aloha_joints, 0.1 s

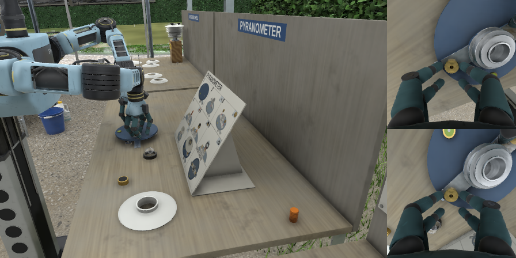R joints 87 24 -101 104 -95 79 -145, 404 -29 52, -1 0 -100, 69 72 -1, 28, tips 18 -22 131, 19 22 131, -19 22 131, -19 -22 131. L joints 108 38 -124 122 -90 63 -40, 375 121 51, 1 -1 -100, -50 -87 0, 28, tips 19 22 131, 19 -23 131, -19 -22 131, -19 22 131. Torso joints 722. Base. Camera 436 -1040 498, 16 90 -41, 98 -19 -3
[1.886, 0.664, -2.158, 2.134, -1.570, 1.105, -0.697, 0.25, 0.019, 0.022, 0.131, 0.019, -0.023, 0.131, -0.019, -0.022, 0.131, -0.019, 0.022, 0.131, 1.522, 0.413, -1.754, 1.823, -1.656, 1.383, -2.526, 0.25, 0.018, -0.022, 0.131, 0.019, 0.022, 0.131, -0.019, 0.022, 0.131, -0.019, -0.022, 0.131, 0.722, 0.000, 0.000, 0.000]

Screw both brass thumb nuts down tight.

[1.884, 0.654, -2.153, 2.126, -1.558, 1.114, -0.659, 0.26, 0.019, 0.023, 0.131, 0.019, -0.023, 0.131, -0.019, -0.022, 0.131, -0.019, 0.022, 0.131, 1.525, 0.410, -1.758, 1.826, -1.664, 1.385, -2.553, 0.25, 0.018, -0.022, 0.131, 0.019, 0.021, 0.131, -0.019, 0.022, 0.131, -0.019, -0.022, 0.131, 0.722, 0.000, 0.000, 0.000]
